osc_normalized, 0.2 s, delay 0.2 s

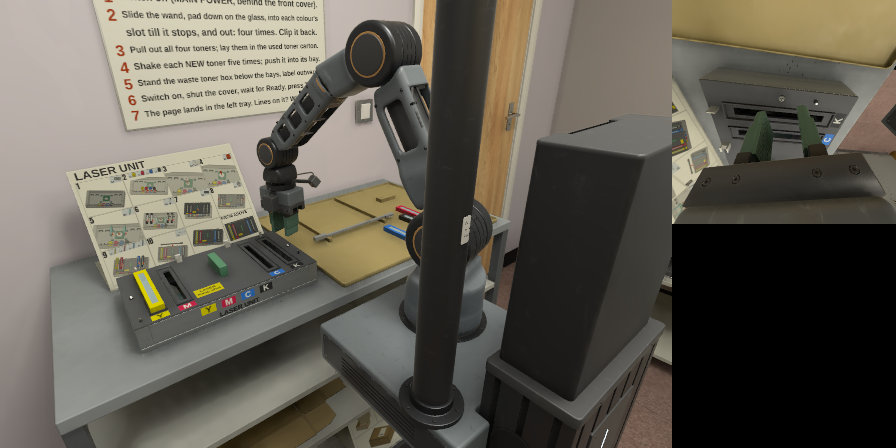R 463 105 115, 0 0 -100, -95 -30 0, 33. Base. Camera -308 491 495, 75 -52 -40, -59 -81 -4

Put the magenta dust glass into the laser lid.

[0.036, -0.298, -0.001, -0.001, 0.013, -0.295, 0.30, 0.000, 0.000, 0.000]
